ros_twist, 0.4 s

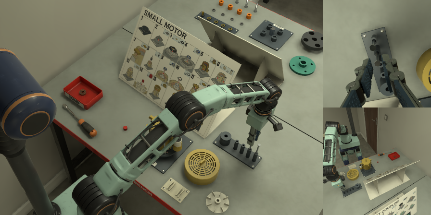R 664 -146 137, 0 0 -100, -100 -7 0, 20. Base. Camera -235 -498 1458, 45 42 -78, 69 -72 1

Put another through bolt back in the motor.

twist: {linear: {x: 0.000, y: 0.000, z: -0.001}, angular: {x: 0.00, y: 0.00, z: 0.00}}
gripper: {position: 0.000}
cmd_vel: {linear: {x: 0.000, y: 0.000}, angular: {z: 0.000}}
